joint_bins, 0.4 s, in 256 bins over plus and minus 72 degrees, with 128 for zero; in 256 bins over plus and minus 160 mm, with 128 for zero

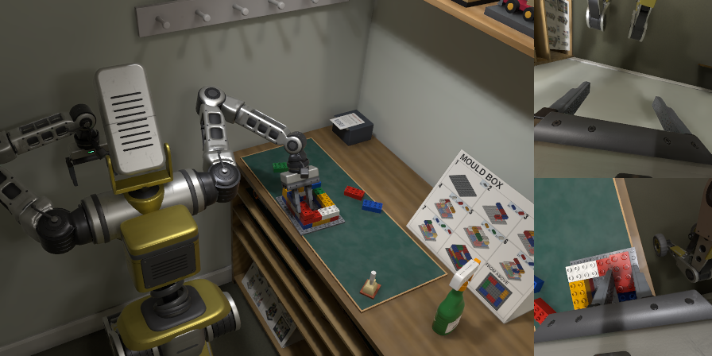R joints 107 12 93 131 62 57 50, 31 -488 76, -42 2 -91, 6 100 0, 31. L joints 108 31 -83 116 -69 97 -92, 333 74 175, 0 0 -100, 0 100 0, 110. Torso joints 240. Base. Camera -1031 236 1216, 68 -38 -63, -46 -89 3

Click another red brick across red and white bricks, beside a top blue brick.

128 130 131 128 131 126 127 0 128 128 128 128 128 128 128 255 128 128 128 128
